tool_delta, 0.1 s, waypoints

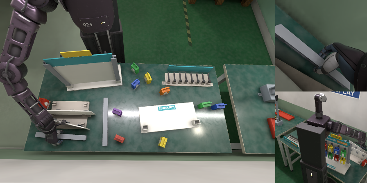R -425 905 34, 1 99 13, -6 13 -99, 38, tips 12 14 105, 20 64 105, 5 65 105, -8 34 56, -18 32 50. Base. Camera 920, 4 94 34, 100 -4 0

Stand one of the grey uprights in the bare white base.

R500499502501499499489t500506500i501495500m500495500r500499500l500500500 B500500500
